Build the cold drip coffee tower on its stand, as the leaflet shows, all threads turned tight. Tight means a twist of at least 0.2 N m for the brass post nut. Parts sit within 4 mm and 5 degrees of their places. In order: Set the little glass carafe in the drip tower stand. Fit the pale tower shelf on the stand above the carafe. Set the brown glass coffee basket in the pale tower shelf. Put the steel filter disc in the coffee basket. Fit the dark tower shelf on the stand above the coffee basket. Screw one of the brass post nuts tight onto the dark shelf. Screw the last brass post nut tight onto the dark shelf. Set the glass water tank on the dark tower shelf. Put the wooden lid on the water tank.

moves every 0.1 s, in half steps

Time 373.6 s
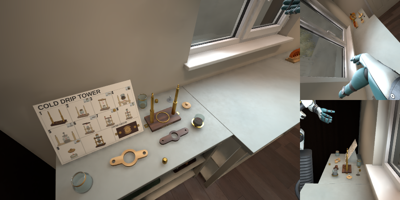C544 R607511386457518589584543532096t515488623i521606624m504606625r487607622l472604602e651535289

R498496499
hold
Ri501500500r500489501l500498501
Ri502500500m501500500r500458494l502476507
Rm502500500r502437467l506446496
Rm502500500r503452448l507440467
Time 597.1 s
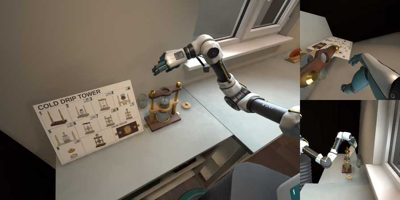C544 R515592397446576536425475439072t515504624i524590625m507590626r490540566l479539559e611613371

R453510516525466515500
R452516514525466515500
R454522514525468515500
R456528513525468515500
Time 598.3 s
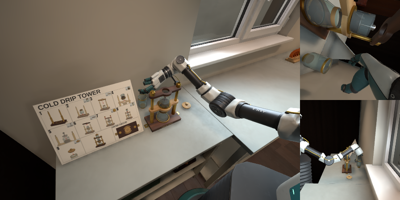C544 R492626405411541519479499402072t515504624i524590625m507590626r490540566l479539559e591617363

R496556499
R501526498
hold
hold
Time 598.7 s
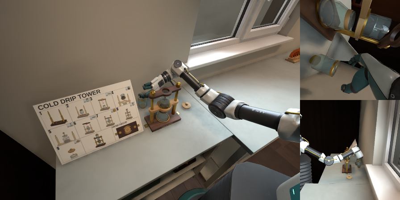C544 R491631405410541518481500402072t515504624i524590625m507590626r490540566l479539559e590618362

hold
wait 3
R501514498
R504532499
R504550499
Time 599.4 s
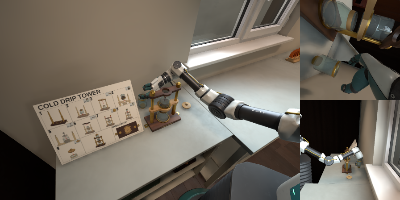C544 R492634405411541518480500402072t515504624i524590625m507590626r490540566l479539559e590619362

R504550499
R503550497
R501544498t500505500i500495500m500495500
R501536498
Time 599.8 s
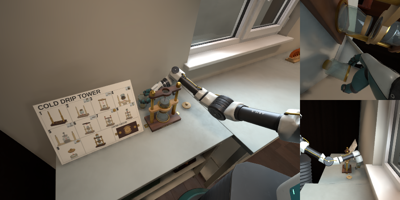C544 R492643406410541518481500402071t515504624i524590625m507590626r490540566l479539559e589620361

R501528498t500505500i500495500m500495500
R503516495t500505500i500495500m500495500
Ri500495500m500495500
R501496496t500504500i500495500m500495500
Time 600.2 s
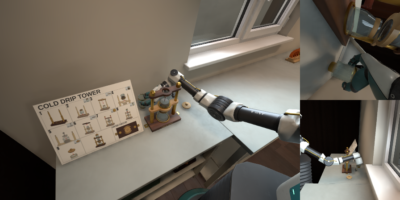C544 R492649405410541518480500402056t515511624i524582625m507582626r490540566l479539559e589620360

Rt500504500i500501500m500495500
Rt500502500i500499500m500499500
Rt500507500i500496500m500497499r500500499l500500499
Rt500513499i500493500m500494499r500500497l500500497
Rt501515498i499493499m499493498l501500497
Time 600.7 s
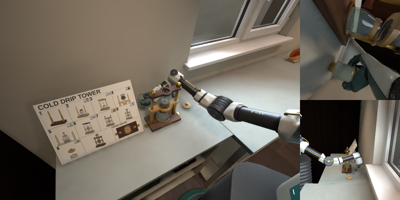C544 R492649405411541518480500402053t515513625i524581626m507581626r490540565l478539558e588620360

Rt501515498i499492499m499491498r500500497
Rr500500497l501501498
Rl500500498
Rr500500497l500500498
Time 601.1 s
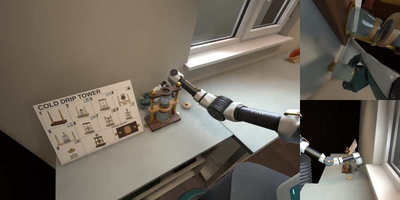C544 R492649406411541518480500402052t515513624i523580625m506580625r490540561l479540555e588620360

Rl500500498
Rr500501497l500501498
hold
R501484498
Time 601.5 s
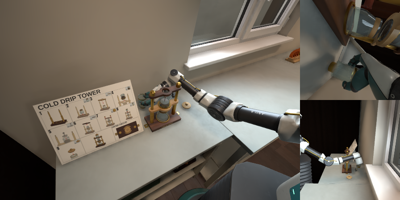C544 R492649406411541518480500402052t515513624i523580625m506580625r490541558l479541553e588620360

R501464498t500515498r499501499l500501498
R501440498
R503422495
R503412495r500501499
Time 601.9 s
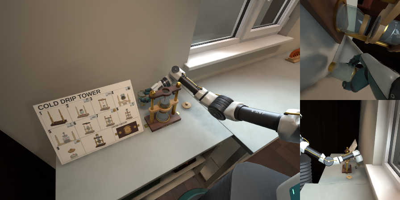C544 R492640405411541518480500402052t516513624i523580625m506580625r490542557l478541551e590620361

R503408497500502500500
R501402496500506500500
R502396493500512500500
R503386491501518502500
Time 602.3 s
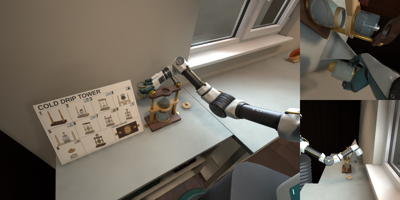C544 R492623405411541521477500403052t516513624i523580625m506580625r490542556l478542551e592618363

R505378490501522502500
R509374483501528502500
R516378476500534500500
R527392465500538500500
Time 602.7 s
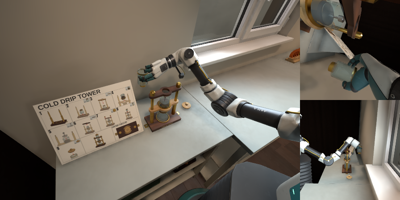C544 R494600404417541537460500409052t516513624i523580625m506580625r490542556l478542551e594617365

R535410456500540500500
R543434450500540500500
R548452444501542502500
R551466441501542502500
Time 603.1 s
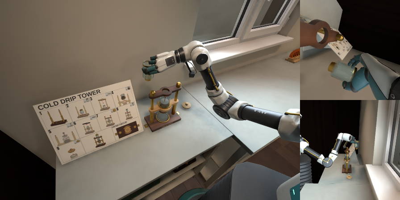C544 R502586396430541558437500423052t516513624i523580625m506580625r490542556l478542551e597622363

R555476438501542502500t498515498
R556482437500542500500
R556484435500544500500
R553488440500542500500
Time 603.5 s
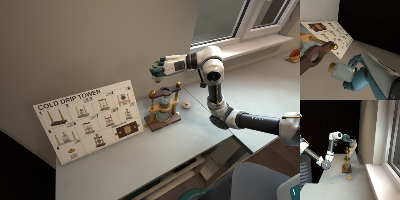C544 R514583386448540575418499443052t514513624i523580625m506580625r490542556l478542551e590631352

R547496446499538498500
R536510460499528498500
R523524472499518498500
R512526486t501515498m501492498
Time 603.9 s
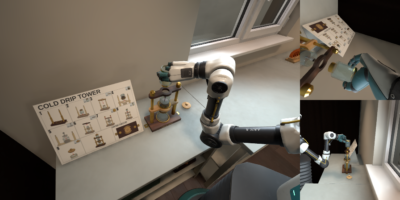C544 R522584378463540584408499460052t514513624i523580625m506580625r490542556l478542551e575636333

R505516494
hold
hold
hold
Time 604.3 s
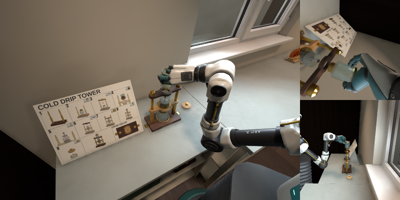C544 R522587378464541584408499461052t514513624i524580625m507580625r490542556l478542551e575638330

hold
hold
hold
R501498496
R499502496499500498500
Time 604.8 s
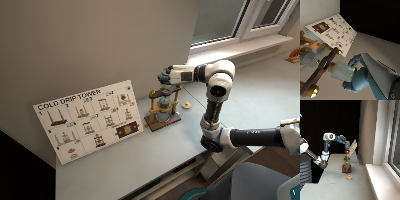C544 R522587378464541584408499461052t514513624i524580625m507580625r490542556l478542551e575638330

R499506496t502515498m499493499
R499508496
R501508496498500501500
R501506498
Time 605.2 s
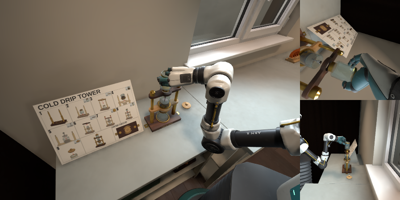C544 R522589378465542584408500461052t516513624i524580625m506580625r490542556l478542551e576639329

R501506498
R499508498
R499508496
R501508496
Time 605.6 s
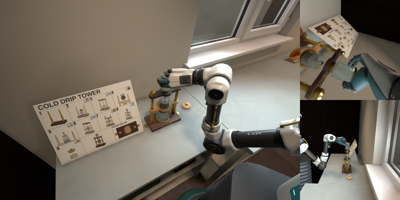C544 R522591378465542584408500461052t516513624i524580625m506580625r490542556l478542551e578641329

R501508496
R501506496
R499506496
R501506496
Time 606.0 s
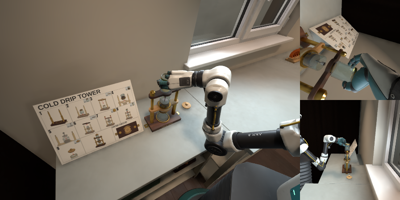C544 R522594378465542584408499461052t516513624i524580625m506580625r490542556l478542551e580642328

R501508496
R501508498
hold
hold
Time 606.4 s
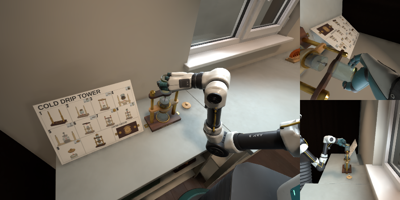C544 R522595378465542584408499461052t515513624i523580625m506580625r490542556l478542551e582643327

hold
R499500498t500511499i500494500m500494499
Rt500504500i500498500m500498500
Rt500499500i500501500m500501500
Rt501497500i500503500m500503500
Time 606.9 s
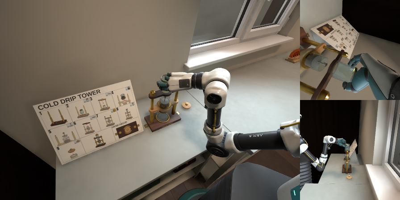C544 R522595378465542584408499461055t514511624i524582625m506581626r490542556l478542551e582644327

Rt501495500i500505500m500505500
Rt501489500i500510500m500511500r500500503l500499504
Rt500492500i500508500m500508500r500499504l500499503
Rt500496500i500504500r500498507l501498505
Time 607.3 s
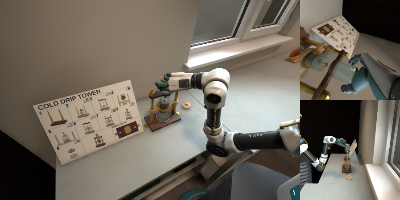C544 R522596378465542583408500461074t515502624i524591625m506591626r490542560l478540554e582644327

R501494496l500500503
R501484496r500501503l500500503
R501472496r500500502l500500502
R501456496r500500502
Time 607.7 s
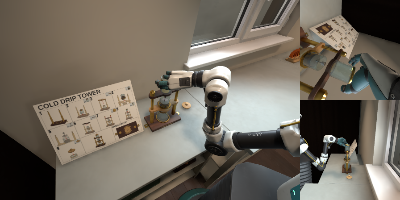C544 R522593378465542584408499461074t515502624i524591626m506591626r490541565l478540558e580642328

R501448496l501500501
R501450498l501500501
R501462498r500499501
R501476498l500499501
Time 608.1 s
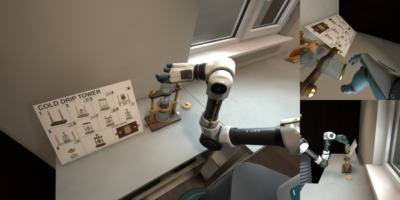C544 R522585378465542584408499461074t515502624i524591626m506591626r490541566l479540559e574636331

R501488496
hold
hold
Ri500501500m500499500
Rt500497500i498505500m499487497
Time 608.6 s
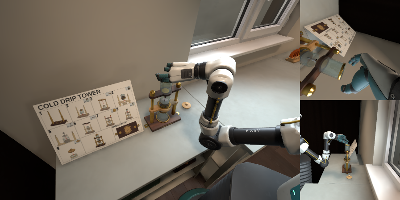C544 R522584378465542583408499461075t515502624i524591626m506591626r490540566l479539559e573635331

Rt500492500i495509500m498465482
Rt500488499i494510499m499459463
Rt500490499i494508498m501471455
hold
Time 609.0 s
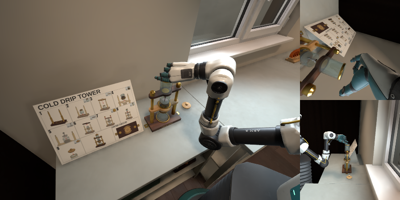C544 R522584378465542583408499461070t515490624i517603625m505546588r490540566l479539559e573635331

hold
hold
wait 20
Rt500502501i500498501
R502496501497504503500t500516501i500483501
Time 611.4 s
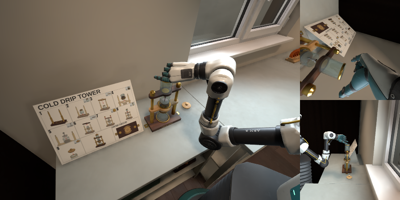C544 R522584378465542584408499461071t515488623i515605624m506544575r490540566l479539559e573635331

R504494507493508511500
R508492512486514517500t501511500i500488500
R511492517484516524500t501505500i500488500
R515492521481520527500t500500498i500487500
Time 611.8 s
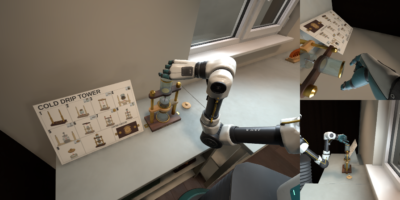C544 R523584380467545583406488469044t516505626i515585625m506544575r490540566l479539559e576636335

R515492523481522529500t500502498i500488500
R515490521479522529500t500510500i500495500
R513492523479522529500t500511500i500495500
R515492523479522529500t500511500
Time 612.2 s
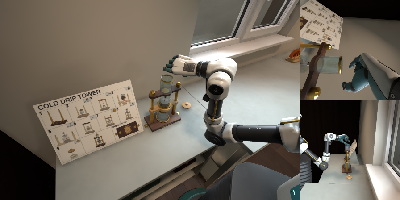C544 R526583385469551581407467486031t516513625i515574625m506544575r490540566l479539559e584638339

R515494523479522529500t499510500
R516494520479522529500t500502500i500496500m500500499r500500499
R516496520479522529500t500503500i500499500
R516498520479522529500t500503499i500497499
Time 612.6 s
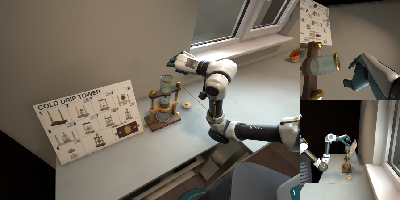C544 R529583390471557577414449505022t515519625i516570625m506544574r490540566l479539559e590639342

R516500520479522529500t500510498i500492498m500500498r500501498l500501498
R518502520479522529500t500502500i500499500m500500501r500501500l501500500
R518502520479522529500i499504501r500500501
R520506519479522529500l500500501
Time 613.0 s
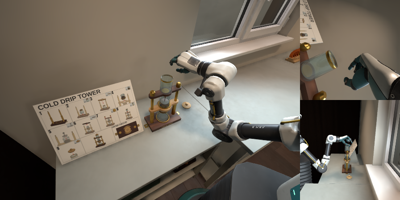C544 R532584394470562573428435525017t515524624i516568625m506543574r490540565l479539559e595640343

R520508517479522529500
R520510517479522529500
R522512517481522527500
R521514515479524527500
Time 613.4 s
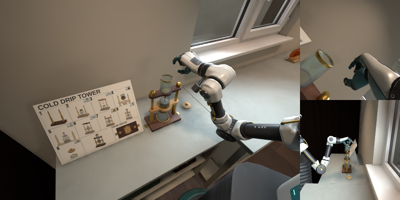C544 R536587398468566568446428544019t515523624i515571625m506544575r490540566l478539559e601641345

R523518514479524529500
R524520512479522529500
R526526511479522529500
R528530508479522529500
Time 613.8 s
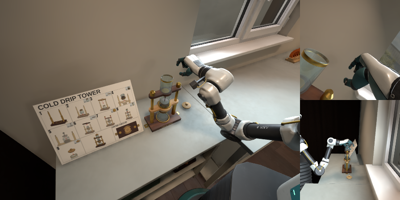C544 R540591401465569564468427561019t515523624i515571625m506544575r490540566l478539559e607643345

R528536508479522529500
R529542506479522527500
R530546504479522527500
R533554499479522529500
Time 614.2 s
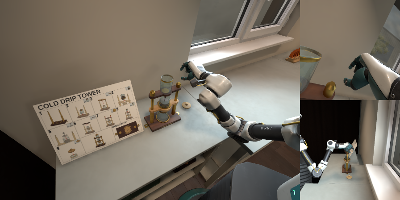C544 R546600403461571559491433574019t515523624i515571625m506544575r490540566l478539559e617644344

R537562497479522529500
R538566495479522529500
R539566497478522530500
R536568495478522530500
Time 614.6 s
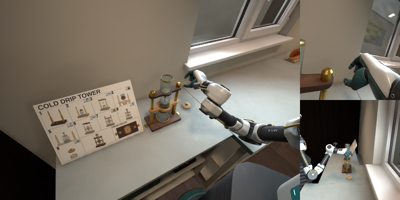C544 R552611403456570556511443581019t515523624i515571625m506544575r490540566l478539559e631645342

R536568495479522527500
R536570495479522527500
R536568495479522527500
R536570495478522530500
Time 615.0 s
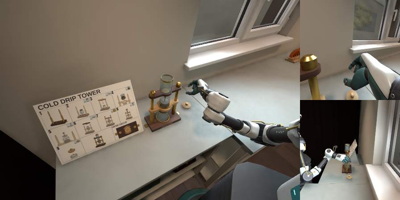C544 R560627402450569552535462585019t515523624i515571625m506544575r490540566l478539559e642643339

R536568495478522530500
R536568495479522529500
R536568495479522527500
R534564496479522527500
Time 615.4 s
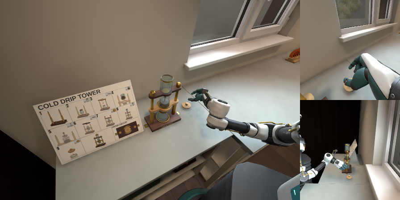C544 R566639402445566550551480583019t515523624i515571625m506544575r490540566l478539559e653640337

R530558497480520525500
R524546497485514519500
R516530497491510513500
R507514496
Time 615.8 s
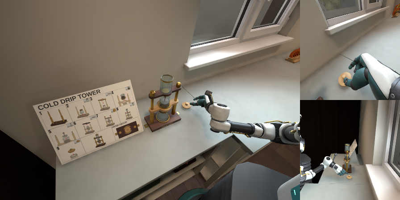C544 R572650402440563549563499578019t515523624i515571625m506544575r490540566l478539559e659637336

hold
hold
hold
hold
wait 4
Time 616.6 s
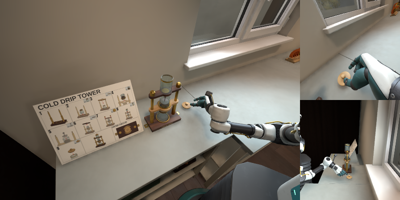C544 R572651401440563550564499577019t515523624i515571625m506544575r490540566l478539559e659637335

R496498499
hold
hold
hold
R490510507498500501500
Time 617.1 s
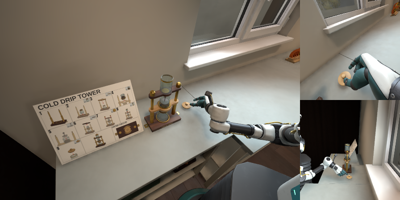C544 R571651402440563550564499577019t515523624i515571625m506544575r490540566l478539559e658638335

R480522516
R473530521
R472528519t500506500i500495500
R475526516
